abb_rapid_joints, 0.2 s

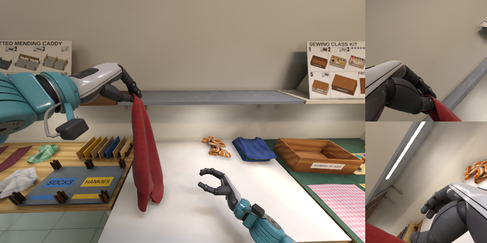R joints 11 36 -32 115 -23 -2 147, 480 -77 960, 25 97 9, 97 -25 0, 38, tips 15 20 124, 21 73 125, 4 73 125. L joints 85 49 -39 137 41 -74 54, 491 128 1276, 70 -32 -64, -59 26 -77, 0, tips 16 -41 125, 22 -53 126, 3 -47 125. Torso joints 283. Base. Head 0 28. Camera 169 0 1367, 89 0 -46, 0 -100 0
T_ROB_R: MoveAbsJ [10.8,36.1,-32.4,114.7,-22.5,-1.6,147.0], vmax, fine, tool0;
T_ROB_R: g_MoveTo 37.8;
T_ROB_R: Set_thumb [15.2,20.4,124.4];
T_ROB_R: Set_index [20.9,73.0,125.0];
T_ROB_R: Set_middle [4.4,73.4,125.1];
T_ROB_L: MoveAbsJ [85.4,48.7,-38.8,137.1,41.5,-74.0,54.1], vmax, fine, tool0;
T_ROB_L: g_MoveTo 0.0;
T_ROB_L: Set_thumb [15.6,-41.2,125.1];
T_ROB_L: Set_index [21.8,-52.6,126.2];
T_ROB_L: Set_middle [3.4,-46.6,125.1];
Set_torso [283.2];
Set_base [0.0,0.0,0.0];
Set_head [0.0,27.5];

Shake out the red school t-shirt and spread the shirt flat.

T_ROB_R: g_MoveTo 38.3;
T_ROB_R: Set_thumb [15.2,20.4,124.0];
T_ROB_R: Set_index [20.9,72.8,125.0];
T_ROB_R: Set_middle [4.7,73.3,125.2];
T_ROB_L: Set_thumb [18.5,-74.3,108.8];
T_ROB_L: Set_index [18.8,-30.0,115.2];
T_ROB_L: Set_middle [4.7,-35.8,119.1];
